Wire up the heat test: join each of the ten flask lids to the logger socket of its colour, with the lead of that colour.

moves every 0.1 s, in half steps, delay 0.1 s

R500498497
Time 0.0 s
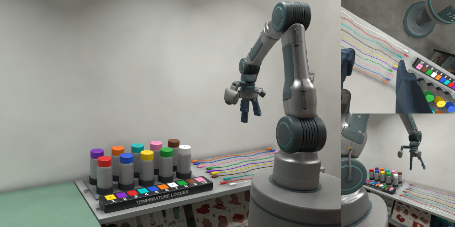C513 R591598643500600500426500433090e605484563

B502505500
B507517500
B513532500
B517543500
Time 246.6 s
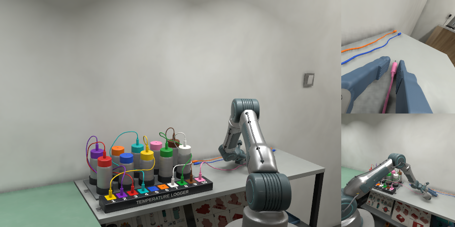C513 R623670715568538563570495429021e582578608

hold
hold
hold
hold
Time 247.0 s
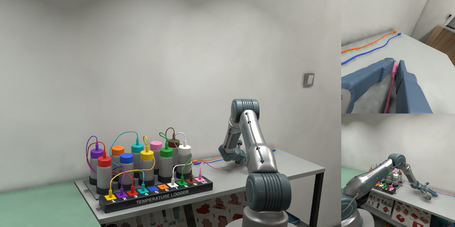C513 R623670715568538563570495429011e582578608

hold
R491482486499504501500
R476462473496510504500
R456438457490520508500
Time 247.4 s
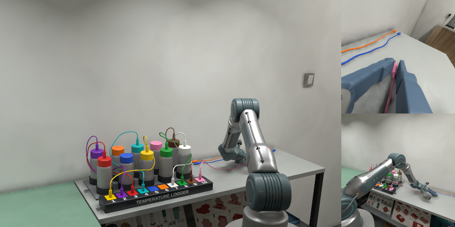C513 R622669714568538562569495427011e581577607

R439428445486530512500
R429422435485540516500
R422422431484544521500
R418424430483546525500
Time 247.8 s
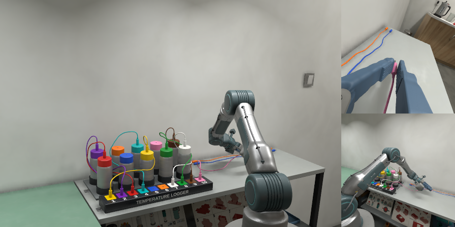C513 R609655703576550542551494414011e573568600

R415426430483548528500
R412426430487550529500
R411428432489550530500
R412430433491550530500
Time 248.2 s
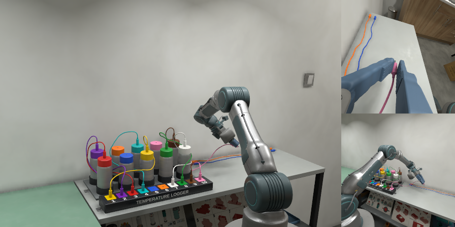C513 R592640689573567511522492403011e567564596

R411432435494548533500
R411432438497548533500
R408432441500550533500
R405434443503550532500
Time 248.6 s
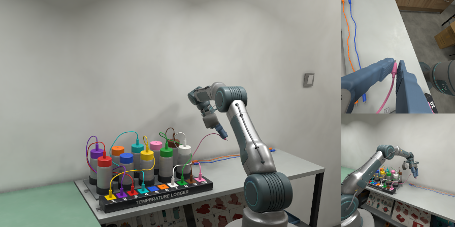C513 R573626677556582487490491401011e564563594

R404436448506548532500
R402436454509548532500
R398440458510548534500
R395444464514548532500
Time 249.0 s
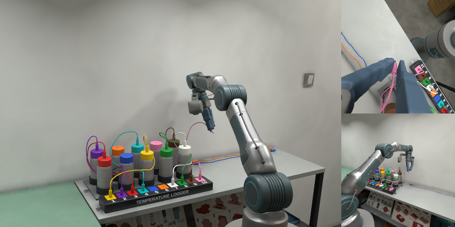C513 R553614667530593477460490409011e563561592

R392446470517546532500
R389452477521546530500
R386458483524546530500
R383468488527546527500
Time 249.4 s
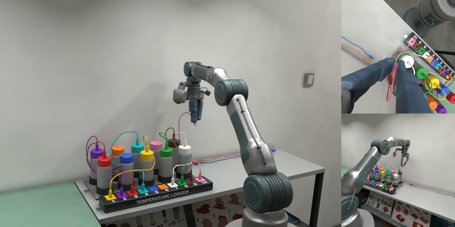C513 R531604662503599484434490425011e562555586

R382476493529546524500
R384492497531544523500
R385508498535544521500
R391532498536544517500
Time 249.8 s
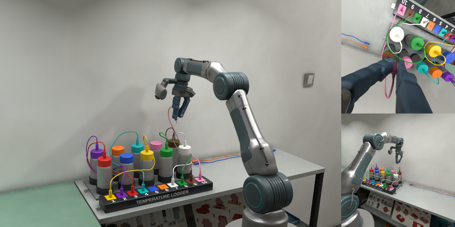C513 R507601661485599506416491447011e559547574

R398552493536544514500
R420570492529534510500
R446576494520524508500
R470568497512514505500
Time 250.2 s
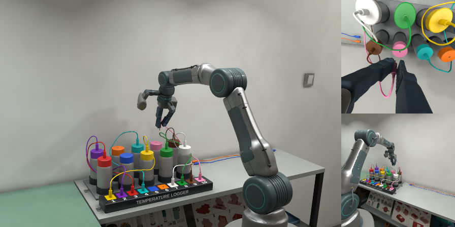C513 R488613661483594531405493470011e555542564

R489552498506506503500
R497528497
hold
R501498499
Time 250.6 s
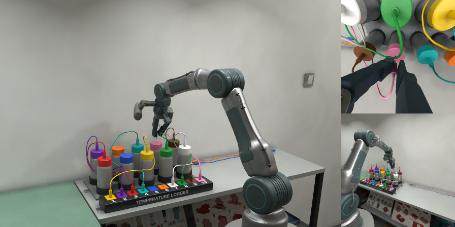C513 R486623661483592535404492474011e552543563

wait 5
R501496499
hold
hold
hold
R501508499
R501518499
R501520499
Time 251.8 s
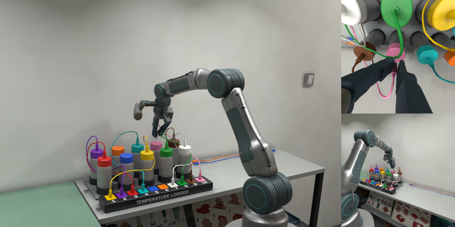C513 R486623661483592535404493474011e552543564

R501514499
R501510499
R501510499
R501510499
